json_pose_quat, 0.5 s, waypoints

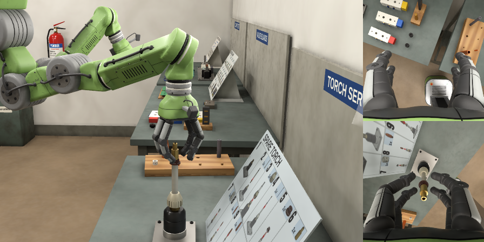R 470 -526 1018, 0 0 -100, -99 -13 0, 30, tips 18 -23 147, 18 23 147, -18 23 147, -18 -22 147. L 535 273 1095, 46 0 -89, 0 -100 0, 126, tips 18 74 147, 18 -74 147, -18 -74 147, -18 74 147. Base. Camera 177 -1447 1363, 30 92 -26, 95 -31 1
{"right": {"position": [0.470, -0.526, 1.018], "rotation": [0.002, 0.750, -0.661, 0.001], "gripper": 0.030, "thumb": [0.018, -0.023, 0.147], "index": [0.018, 0.023, 0.147], "middle": [-0.018, 0.023, 0.147], "ring": [-0.018, -0.022, 0.147]}, "left": {"position": [0.535, 0.273, 1.095], "rotation": [0.001, -0.972, 0.002, -0.237], "gripper": 0.126, "thumb": [0.018, 0.074, 0.147], "index": [0.018, -0.074, 0.147], "middle": [-0.018, -0.074, 0.147], "ring": [-0.018, 0.074, 0.147]}, "base": [0.000, 0.000, 0.000]}

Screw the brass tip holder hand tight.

{"right": {"position": [0.482, -0.519, 1.018], "rotation": [0.001, 0.954, -0.301, -0.001]}, "left": {"position": [0.535, 0.274, 1.095]}}
